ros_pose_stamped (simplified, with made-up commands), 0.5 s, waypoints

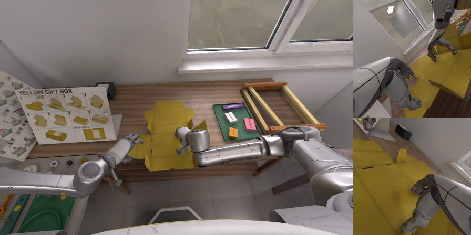R 496 -60 17, 1 0 -100, 94 34 1, 90, tips 10 -3 134, 24 102 136, 6 104 134, -11 105 131. L 437 165 90, 37 -17 -91, -78 47 -41, 69, tips 12 -8 134, 25 -94 135, 6 -94 135, -11 -94 131. Base. Camera 127 -4 702, 63 -5 -78, -8 -100 0
right_pose: {position: {x: 0.4962, y: -0.0596, z: 0.0171}, orientation: {x: 0.573, y: 0.819, z: 0.006, w: 0.004}}
right_gripper: {position: 0.0903}
right_thumb: {thumb_x: 0.0098, thumb_y: -0.0035, thumb_z: 0.1336}
right_index: {index_x: 0.0243, index_y: 0.1020, index_z: 0.1360}
right_middle: {middle_x: 0.0058, middle_y: 0.1040, middle_z: 0.1344}
right_ring: {ring_x: -0.0112, ring_y: 0.1051, ring_z: 0.1312}
left_pose: {position: {x: 0.4370, y: 0.1647, z: 0.0900}, orientation: {x: -0.485, y: 0.849, z: -0.170, w: 0.121}}
left_gripper: {position: 0.0691}
left_thumb: {thumb_x: 0.0117, thumb_y: -0.0083, thumb_z: 0.1340}
left_index: {index_x: 0.0247, index_y: -0.0935, index_z: 0.1353}
left_middle: {middle_x: 0.0061, middle_y: -0.0937, middle_z: 0.1352}
left_ring: {ring_x: -0.0111, ring_y: -0.0942, ring_z: 0.1312}
base: {forward: 0.0000, left: 0.0000, turn_left: 0.000}

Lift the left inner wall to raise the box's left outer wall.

right_pose: {position: {x: 0.4940, y: -0.0614, z: 0.0025}, orientation: {x: 0.575, y: 0.818, z: 0.006, w: 0.003}}
right_gripper: {position: 0.0893}
right_thumb: {thumb_x: 0.0098, thumb_y: -0.0015, thumb_z: 0.1337}
right_index: {index_x: 0.0253, index_y: 0.1041, index_z: 0.1360}
right_middle: {middle_x: 0.0065, middle_y: 0.1035, middle_z: 0.1353}
right_ring: {ring_x: -0.0111, ring_y: 0.1053, ring_z: 0.1311}
left_pose: {position: {x: 0.4444, y: 0.1956, z: 0.0486}, orientation: {x: -0.563, y: 0.783, z: -0.214, w: 0.154}}
left_gripper: {position: 0.0696}
left_thumb: {thumb_x: 0.0115, thumb_y: -0.0075, thumb_z: 0.1339}
left_index: {index_x: 0.0247, index_y: -0.0937, index_z: 0.1353}
left_middle: {middle_x: 0.0061, middle_y: -0.0938, middle_z: 0.1352}
left_ring: {ring_x: -0.0110, ring_y: -0.0944, ring_z: 0.1312}
